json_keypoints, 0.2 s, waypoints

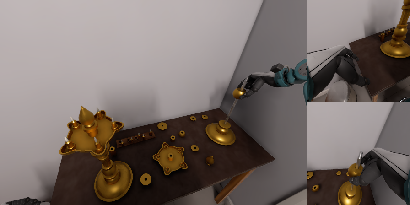R 500 -541 289, 25 43 -87, 87 -50 0, 29, tips 15 15 124, 15 75 125, 6 45 63. L 363 304 82, -1 -49 -87, -100 2 0, 48, tips 15 -4 125, 15 -90 126, 6 -44 74. Base. Head -18 38. Camera 161 -27 607, 75 -24 -62, -31 -95 0
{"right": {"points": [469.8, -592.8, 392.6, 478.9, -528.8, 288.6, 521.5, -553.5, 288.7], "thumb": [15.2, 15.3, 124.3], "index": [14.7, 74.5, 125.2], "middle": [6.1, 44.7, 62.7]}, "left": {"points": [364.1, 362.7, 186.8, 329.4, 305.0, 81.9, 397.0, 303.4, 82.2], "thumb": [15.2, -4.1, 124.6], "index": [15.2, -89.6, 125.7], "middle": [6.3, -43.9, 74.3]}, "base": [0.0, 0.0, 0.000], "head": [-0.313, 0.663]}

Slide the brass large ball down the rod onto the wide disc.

{"right": {"points": [469.5, -592.8, 341.5, 484.9, -532.7, 237.4, 514.7, -549.9, 237.5], "thumb": [17.4, 36.3, 120.3], "index": [17.4, 53.9, 120.4], "middle": [6.2, 44.7, 62.6]}, "left": {"points": [363.8, 363.0, 186.9, 329.0, 305.3, 81.9, 396.8, 303.7, 82.3], "thumb": [15.1, -4.2, 124.6], "index": [15.2, -89.8, 125.7], "middle": [6.3, -43.9, 74.5]}, "base": [0.0, -0.2, 0.000]}
